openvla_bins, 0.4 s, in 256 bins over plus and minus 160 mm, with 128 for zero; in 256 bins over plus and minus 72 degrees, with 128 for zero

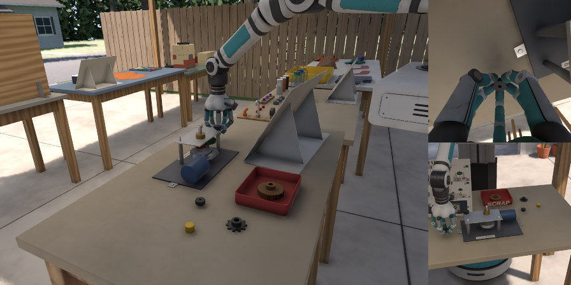R 18 -50 1170, 2 93 37, -95 -9 29, 21, tips 0 -18 146, 18 -6 146, 11 15 146, -11 15 146, -17 -5 146. Camera 438, -3 -93 -37

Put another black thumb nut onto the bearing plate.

108 89 84 127 86 111 10 128 128 128 128 128 128 128 128 128 128 128 128 128 128 128
